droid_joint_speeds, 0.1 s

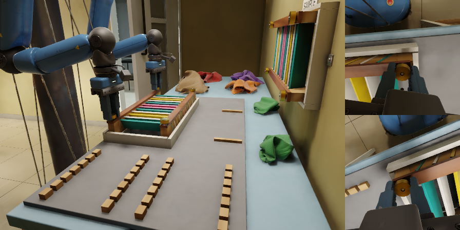R joints -5 -27 132 0 -105 -164, 264 -199 100, 0 0 -100, 20 98 0, 27. L joints 1 -26 132 0 -106 163, 265 219 101, -1 0 -100, 27 96 0, 25. Torso joints 754. Base. Camera 651 -804 328, -27 91 -32, 96 28 -3

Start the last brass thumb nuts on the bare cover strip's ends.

[0.02, -0.03, 0.03, 0.00, 0.04, 2.13, 1.00, -0.03, 0.03, 0.00, -0.01, -0.05, -2.12, 0.99, -0.001, 0.000, 0.000, 0.00]
